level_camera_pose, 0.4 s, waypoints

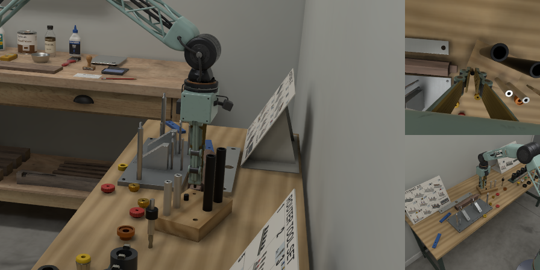R 20 613 1558, 0 100 0, -19 0 -98, 12. Camera 1558, 2 30 95, 100 -6 0
R505653640500600500481500402012

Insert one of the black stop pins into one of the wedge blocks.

R505629640500600500481500402000
